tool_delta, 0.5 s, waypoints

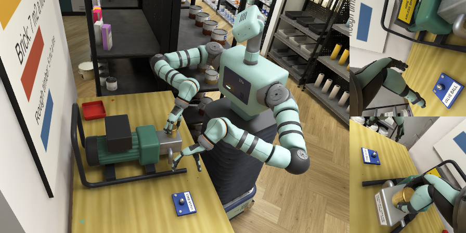R 53 788 866, 0 100 0, -67 0 -74, 36, tips 13 16 104, 21 63 105, 5 66 105. L 105 780 640, -4 92 -38, 99 8 9, 81, tips 13 10 103, 20 -89 104, 6 -90 105. Base. Camera 963, 5 63 77, 100 -7 0

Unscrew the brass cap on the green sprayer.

R500502500500500390485t501520495i499491499m500491498 L500500500500500500500t500500500i500500500m500500500 B500500500
